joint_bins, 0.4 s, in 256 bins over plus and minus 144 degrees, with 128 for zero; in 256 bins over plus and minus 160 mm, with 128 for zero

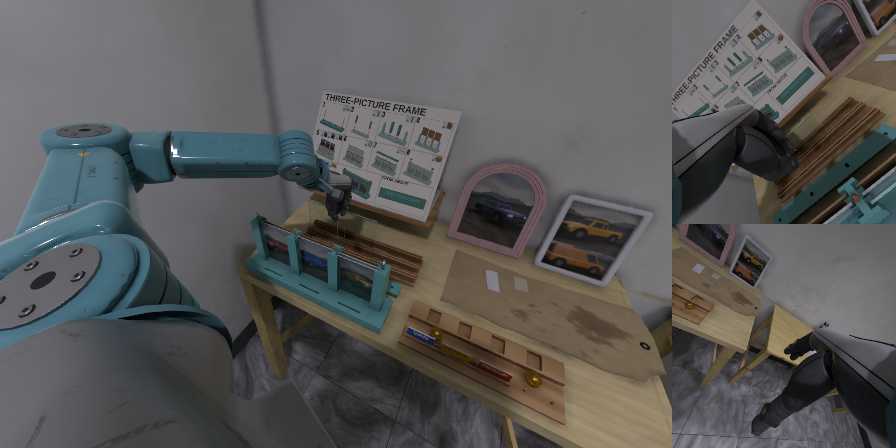R joints 64 90 -47 139 69 -73 53, 395 -334 283, 0 0 -100, 100 0 0, 96, tips 15 -12 123, 21 106 124, 4 106 125. L joints 104 92 -105 117 54 -56 56, 457 468 207, 5 0 -100, -95 -32 -5, 11, tips 15 -33 124, 21 -58 125, 4 -60 125. Torso joints 318. Base. Head 51 39. Camera 118 66 605, 49 60 -63, 77 -64 0

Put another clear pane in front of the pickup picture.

128 128 128 128 128 128 128 255 128 128 128 128 128 128 128 128 128 125 125 129 108 139 139 111 24 128 129 129 128 127 129 128 128 128 128 128 128 128 128 128
